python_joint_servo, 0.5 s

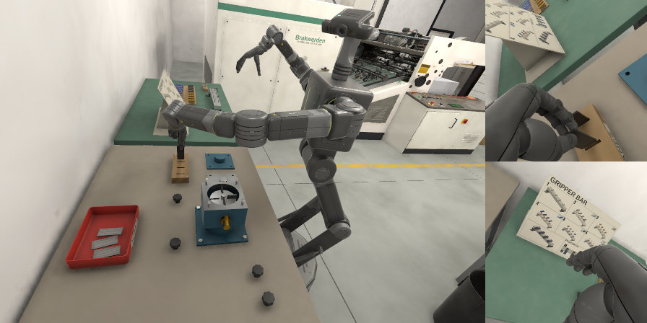R joints 122 91 -83 124 -89 92 -146, 333 -386 365, 0 0 -100, 100 0 0, 96, tips 15 -12 123, 21 106 124, 4 106 125, -13 107 122, -28 104 102. L joints 85 20 -96 54 121 -56 -55, 593 63 114, 0 0 -100, -22 98 0, 0, tips 15 -41 124, 23 -55 125, 6 -55 125, -10 -42 56, -22 -41 51. Torso joints 385. Base. Camera 373 945 641, -5 -84 -54, -99 -2 13
right.servo_j([2.127, 1.582, -1.449, 2.173, -1.552, 1.598, -2.551])
right.gripper.move(0.096)
right.move_thumb(0.015, -0.012, 0.123)
right.move_index(0.021, 0.106, 0.124)
right.move_middle(0.004, 0.106, 0.125)
right.move_ring(-0.013, 0.107, 0.122)
right.move_little(-0.028, 0.104, 0.102)
left.servo_j([1.482, 0.357, -1.669, 0.939, 2.104, -0.983, -0.967])
left.gripper.move(0.000)
left.move_thumb(0.015, -0.041, 0.124)
left.move_index(0.023, -0.055, 0.125)
left.move_middle(0.006, -0.055, 0.125)
left.move_ring(-0.010, -0.042, 0.056)
left.move_little(-0.022, -0.041, 0.051)
torso.move(0.385)
base.move(0.000, 0.000, 0.000)

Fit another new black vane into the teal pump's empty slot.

right.servo_j([2.126, 1.582, -1.449, 2.173, -1.553, 1.597, -2.551])
left.servo_j([1.495, 0.362, -1.670, 0.947, 2.107, -0.991, -0.958])
left.move_thumb(0.016, -0.055, 0.119)
left.move_index(0.022, -0.048, 0.122)
left.move_middle(0.006, -0.049, 0.122)
left.move_ring(-0.010, -0.043, 0.056)
left.move_little(-0.021, -0.041, 0.052)
